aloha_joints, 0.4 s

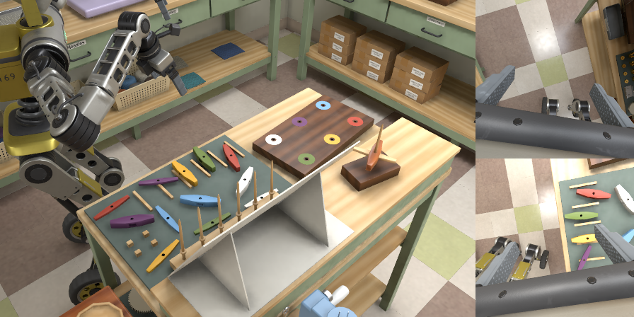R joints 118 82 -83 126 -74 94 22, 353 -297 278, 34 16 -93, 42 -91 0, 110. L joints 122 45 -97 107 -79 87 53, 453 169 279, 31 -4 -95, -14 -99 -1, 110. Torso joints 378. Base. Camera 166 -1379 964, 25 70 -67, 94 -34 0
[2.121, 0.789, -1.701, 1.864, -1.383, 1.525, 0.926, 1.00, 2.053, 1.429, -1.453, 2.192, -1.297, 1.649, 0.387, 1.00, 0.378, 0.000, 0.000, 0.000]

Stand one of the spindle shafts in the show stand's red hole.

[2.120, 0.788, -1.702, 1.862, -1.383, 1.525, 0.924, 1.00, 2.052, 1.427, -1.454, 2.190, -1.298, 1.648, 0.387, 1.00, 0.378, 0.089, 0.000, 0.000]
